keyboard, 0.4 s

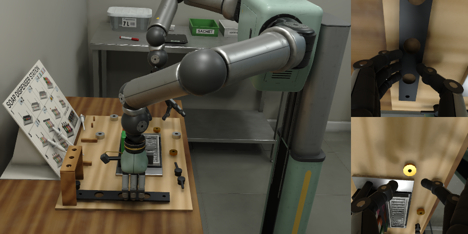R -33 688 1434, 3 99 -14, 97 0 23, 39, tips 0 -29 144, 23 100 131, 0 28 146, -23 103 129. L -81 725 987, 0 100 0, -3 0 100, 23, tips 0 20 144, 23 -21 146, 0 -21 146, -23 -20 146. Base. Camera 764, 3 43 90, 100 -6 0

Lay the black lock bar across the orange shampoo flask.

R> x1 L> d20 r19 w12 x14 thumb 0 -3 -2 index 0 1 -1 middle 0 2 -1 ring 0 1 -1
